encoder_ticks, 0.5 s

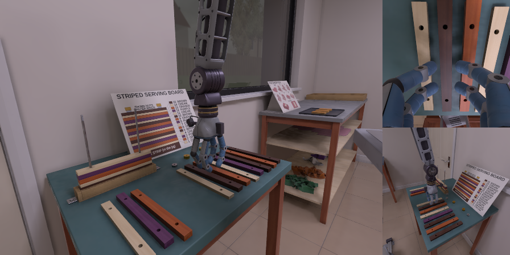R joints 21 47 121 0 13 85, 608 -165 888, -1 1 -100, -28 -96 0, 26, tips 18 -21 146, 18 21 146, -18 21 146, -18 -21 146. Torso joints 558. Base. Camera 385 331 1132, 48 -85 -23, -87 -49 -4
2291,2585,3419,2050,2197,3014,26,18,-21,146,18,21,146,-18,21,146,-18,-21,146,558,0,0,2048

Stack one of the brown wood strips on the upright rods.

2293,2623,3449,2051,2127,3010,26,18,-20,146,18,21,146,-18,21,146,-18,-20,146,558,0,0,2048
